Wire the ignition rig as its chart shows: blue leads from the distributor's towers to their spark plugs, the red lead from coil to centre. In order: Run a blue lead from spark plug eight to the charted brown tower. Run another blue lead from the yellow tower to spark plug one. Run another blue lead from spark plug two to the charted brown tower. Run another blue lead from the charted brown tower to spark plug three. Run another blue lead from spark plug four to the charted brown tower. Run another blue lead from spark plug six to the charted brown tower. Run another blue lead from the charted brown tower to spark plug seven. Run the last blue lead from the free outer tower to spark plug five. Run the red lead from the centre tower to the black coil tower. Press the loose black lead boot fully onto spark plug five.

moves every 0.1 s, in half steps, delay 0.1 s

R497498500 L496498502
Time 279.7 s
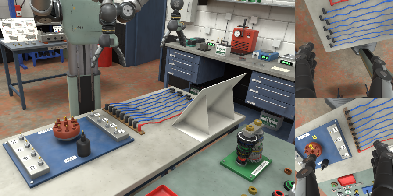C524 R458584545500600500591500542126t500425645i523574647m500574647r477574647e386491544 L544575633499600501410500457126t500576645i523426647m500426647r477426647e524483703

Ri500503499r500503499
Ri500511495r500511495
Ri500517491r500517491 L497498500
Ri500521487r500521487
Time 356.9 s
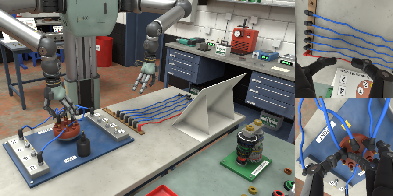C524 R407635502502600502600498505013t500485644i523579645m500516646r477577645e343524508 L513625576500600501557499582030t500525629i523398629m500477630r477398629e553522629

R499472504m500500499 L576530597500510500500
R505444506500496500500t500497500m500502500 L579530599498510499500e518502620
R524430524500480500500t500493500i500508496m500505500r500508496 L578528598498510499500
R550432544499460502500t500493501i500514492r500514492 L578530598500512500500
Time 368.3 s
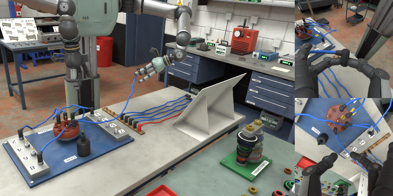C524 R434594504510599501495499600028t500476644i523599632m500522646r477598633e356502506 L496605576412548503504500600009t500516629i523422645m500489631r477414642e556531644

R568462606491446484500e543478498
R570478610489446480500i500503497e548488497
R570486610489446478500i500502498e553492498
R570488612487448476500e563494497
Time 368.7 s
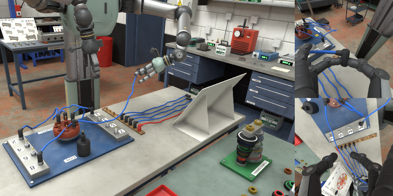C524 R450587526522598500456510589028t500476644i523602630m500522646r477602629e365496506 L496605576412548503504500600009t500516629i523422645m500489631r477414642e556531644

R572486614484450474500i500502498e573492500
R572488614483452476500e589492506
R570488612483456476500e602494515
R571492608485464480500e612494525
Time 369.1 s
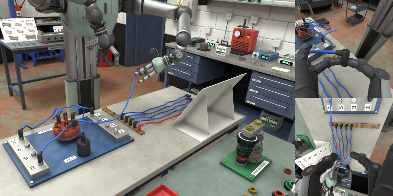C524 R468584553541591499428533562028t500476644i523601631m500522646r477602629e388493507 L496605576412548503504500600009t500516629i523422645m500489631r477414642e556531644

R571500601485470482500e618496534
R568518581489478488500
R563532564493486493500
R551536543
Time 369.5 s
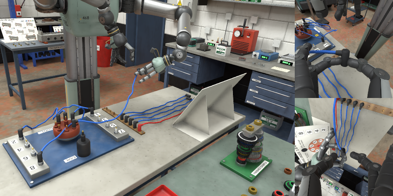C524 R484587572549587499422544545028t500476644i523601631m500522646r477602629e413495515 L496605577412548503504500600009t500516629i523422645m500489631r477414642e556531644

R537530531
R519518515
hold
hold
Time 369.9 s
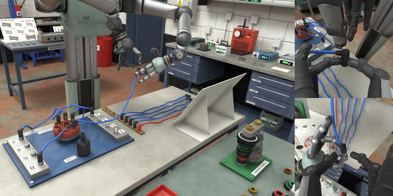C524 R490592576549587499422544545028t500476644i523601631m500522646r477602629e420499519 L496605576412548503504500600009t500516629i523422645m500489631r477414642e556531644

hold
R497498500
hold
R500504503t500502500i500502498m500498500
R508516503498500499500t500504500m500496500 Lt500491496m500518486
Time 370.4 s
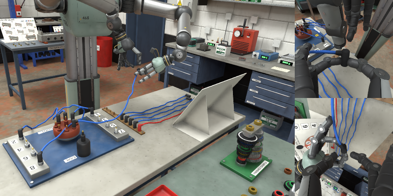C524 R490592576549587499422544545028t500476644i523601631m500522646r477602629e420499519 L496605577412548503504500600009t500516629i523422645m500489631r477414642e556531644

R512524504498502499500
R512524504498502499500t500504500m500496500
R509518501t500504500m500496500
R504510501m500496500
